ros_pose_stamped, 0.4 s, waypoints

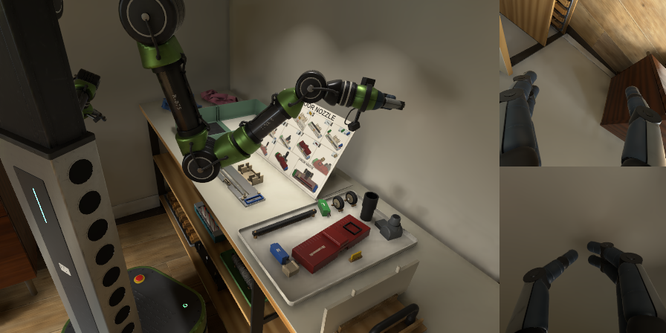R 403 -714 1212, 80 -53 -28, 51 85 -15, 14, tips 0 -16 146, 12 15 146, -12 15 146. L 282 427 893, 33 35 -88, -94 6 -33, 126, tips 0 75 145, 12 -74 147, -12 -74 147. Base. Camera -496 -797 1529, 74 41 -53, 50 -86 2
right_pose: {position: {x: 0.4030, y: -0.7140, z: 1.2124}, orientation: {x: 0.172, y: 0.781, z: -0.218, w: 0.560}}
right_gripper: {position: 0.0136}
right_thumb: {thumb_x: 0.0000, thumb_y: -0.0157, thumb_z: 0.1456}
right_index: {index_x: 0.0115, index_y: 0.0149, index_z: 0.1464}
right_middle: {middle_x: -0.0115, middle_y: 0.0149, middle_z: 0.1464}
left_pose: {position: {x: 0.2820, y: 0.4267, z: 0.8927}, orientation: {x: -0.685, y: 0.685, z: 0.004, w: 0.247}}
left_gripper: {position: 0.1261}
left_thumb: {thumb_x: 0.0000, thumb_y: 0.0752, thumb_z: 0.1454}
left_index: {index_x: 0.0115, index_y: -0.0741, index_z: 0.1465}
left_middle: {middle_x: -0.0115, middle_y: -0.0741, middle_z: 0.1465}
base: {forward: 0.0000, left: 0.0000, turn_left: 0.000}

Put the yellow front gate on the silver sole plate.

right_pose: {position: {x: 0.3826, y: -0.7254, z: 1.0743}, orientation: {x: 0.213, y: 0.907, z: -0.095, w: 0.352}}
right_gripper: {position: 0.0138}
right_thumb: {thumb_x: 0.0000, thumb_y: -0.0160, thumb_z: 0.1448}
right_index: {index_x: 0.0115, index_y: 0.0153, index_z: 0.1463}
right_middle: {middle_x: -0.0115, middle_y: 0.0153, middle_z: 0.1463}
left_pose: {position: {x: 0.2819, y: 0.4267, z: 0.8928}, orientation: {x: -0.685, y: 0.685, z: 0.004, w: 0.248}}
